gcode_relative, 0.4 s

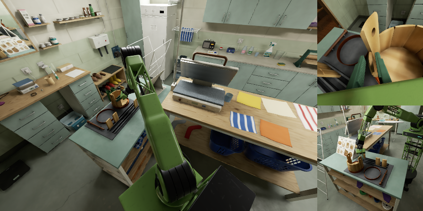R 999 -125 134, 42 69 -59, 86 -52 0, 26. Base. Camera 3 140 952, 54 -47 -70, -66 -75 0

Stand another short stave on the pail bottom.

G91 G1 X0.5 Y-0.3 Z62.7
